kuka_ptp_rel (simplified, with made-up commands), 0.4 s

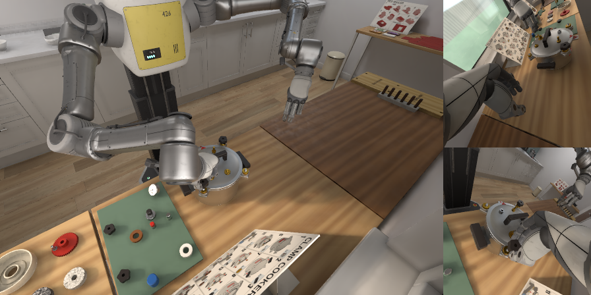R joints 51 35 -31 85 93 -99 -68, 635 -153 183, 0 0 -100, -46 89 0, 25, tips 15 30 134, 26 71 136, 7 71 136, -11 46 60. L joints 72 80 -83 118 90 -35 -2, 603 271 232, 0 0 -100, -57 82 0, 32, tips 15 -27 135, 26 -74 136, 7 -75 136, -11 -43 71. Torso joints 802. Base. Camera 956 -342 703, -55 44 -71, 61 79 2

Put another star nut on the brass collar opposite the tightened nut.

R: PTP_REL {A1 -1.01, A2 -0.78, A3 -0.93, A4 -1.14, A5 -1.43, A6 1.05, A7 -1.52}
R: GRIP(9.9)
R: SET_thumb({thumb_x 1.0, thumb_y -0.2, thumb_z 0.0})
L: GRIP(31.6)
